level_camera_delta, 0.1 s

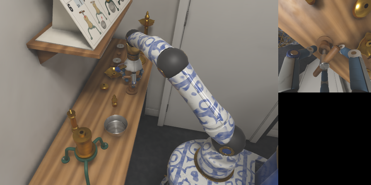R 1 705 824, 0 100 1, -13 -1 99, 48, tips 0 -32 146, 27 16 146, -28 16 146. Base. Camera 773, 3 69 72, 100 -5 0

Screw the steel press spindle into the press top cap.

R499499499500500500502t500499500i501500500m499501500 B500500500
